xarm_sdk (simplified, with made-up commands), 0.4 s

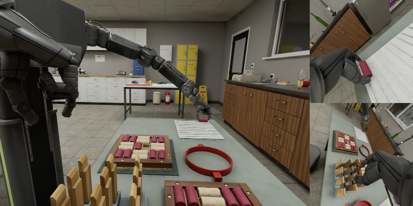R 452 -300 243, 0 0 -100, 34 94 0, 15, tips 12 20 104, 13 60 105, 5 36 62, -9 34 55, -18 32 50. L 622 477 30, 0 -1 -100, -94 -33 0, 32, tips 13 -9 105, 12 -70 106, 5 -36 62, -8 -34 56, -18 -33 50. Base. Camera 652 -443 301, -33 92 -21, 94 34 2
right.set_servo_cartesian([452.0, -299.6, 242.7, 179.8, 0.0, 159.9])
right.set_gripper_position(163)
right.move_thumb(12.3, 19.8, 104.0)
right.move_index(12.8, 59.8, 105.0)
right.move_middle(5.5, 36.0, 62.1)
right.move_ring(-8.6, 34.1, 54.9)
right.move_little(-18.1, 32.5, 49.8)
left.set_servo_cartesian([622.1, 477.0, 30.2, 179.9, -0.3, -70.8])
left.set_gripper_position(334)
left.move_thumb(12.7, -9.0, 104.7)
left.move_index(12.5, -70.0, 105.6)
left.move_middle(5.1, -36.5, 62.0)
left.move_ring(-8.3, -33.5, 55.7)
left.move_little(-17.7, -33.0, 49.7)
base.move(0.0, 0.0, 0.0)

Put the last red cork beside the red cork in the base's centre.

right.set_servo_cartesian([451.8, -299.7, 242.7, 179.8, -0.1, 159.9])
right.move_thumb(12.5, 20.3, 104.0)
right.move_index(12.8, 59.7, 105.0)
right.move_middle(5.5, 36.1, 62.2)
right.move_ring(-8.6, 34.2, 55.0)
right.move_little(-17.5, 32.5, 49.2)
left.set_servo_cartesian([619.3, 469.0, 58.9, 179.9, -0.3, -71.8])
left.set_gripper_position(155)
left.move_thumb(12.7, -16.4, 104.2)
left.move_index(12.9, -62.2, 105.1)
left.move_middle(5.1, -36.5, 61.0)
left.move_ring(-8.2, -33.5, 54.2)
left.move_little(-17.6, -33.0, 48.7)
base.move(-0.2, 0.0, 0.0)
